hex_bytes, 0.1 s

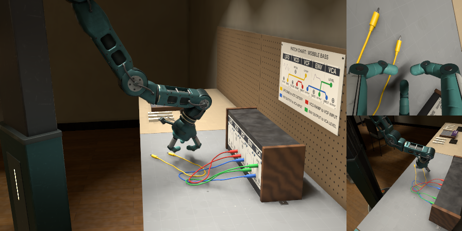R 27 528 1414, -4 84 54, 81 -28 51, 28, tips 0 -23 137, 19 11 136, -20 12 137. Base. Camera 576, -1 27 96, 100 2 0

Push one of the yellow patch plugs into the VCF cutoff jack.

8357D684187281575FCDC800800800800800800800800800800800800
